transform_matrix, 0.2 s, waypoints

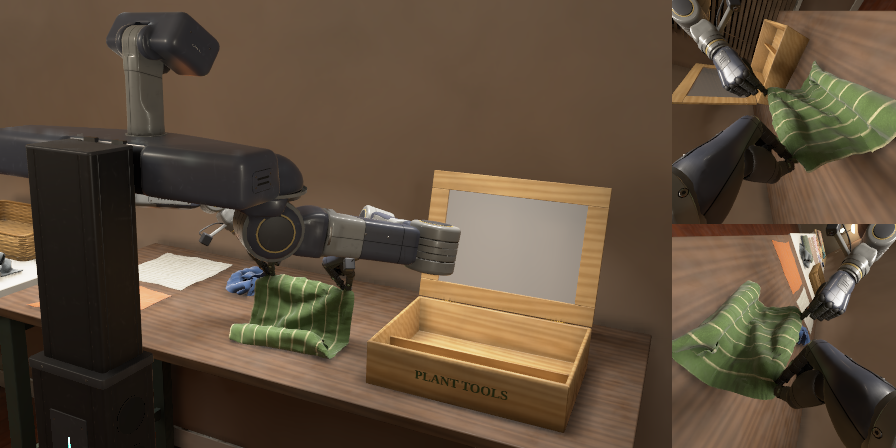R 582 -109 965, 46 0 -89, 0 100 0, 0, tips 14 37 125, 17 50 125, 7 44 63, -10 43 56, -22 42 51. L 581 103 966, 47 1 -88, -1 100 1, 0, tips 15 -38 125, 17 -52 126, 6 -45 63, -10 -43 56, -22 -42 51. Base. Camera -863 -817 1538, 86 44 -25, 46 -89 2
right matrix: -0.887 -0.004 0.462 0.582 -0.004 1.000 0.002 -0.109 -0.462 0.000 -0.887 0.965; gripper: 0.000; thumb: 0.014 0.037 0.125; index: 0.017 0.050 0.125; middle: 0.007 0.044 0.063; ring: -0.010 0.043 0.056; little: -0.022 0.042 0.051
left matrix: -0.883 -0.007 0.470 0.581 -0.003 1.000 0.008 0.103 -0.470 0.005 -0.883 0.966; gripper: 0.000; thumb: 0.015 -0.038 0.125; index: 0.017 -0.052 0.126; middle: 0.006 -0.045 0.063; ring: -0.010 -0.043 0.056; little: -0.022 -0.042 0.051
base: 0.000 0.000 0.000

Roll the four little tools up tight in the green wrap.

right matrix: -0.888 -0.005 0.460 0.574 -0.005 1.000 0.001 -0.109 -0.460 -0.002 -0.888 0.969; thumb: 0.016 0.049 0.121; index: 0.019 0.039 0.121; middle: 0.007 0.045 0.063; ring: -0.010 0.042 0.057; little: -0.021 0.041 0.052
left matrix: -0.883 -0.006 0.469 0.573 -0.002 1.000 0.010 0.104 -0.469 0.008 -0.883 0.969; thumb: 0.016 -0.052 0.121; index: 0.018 -0.041 0.122; ring: -0.011 -0.043 0.056; little: -0.021 -0.042 0.052
base: 0.001 0.001 0.001
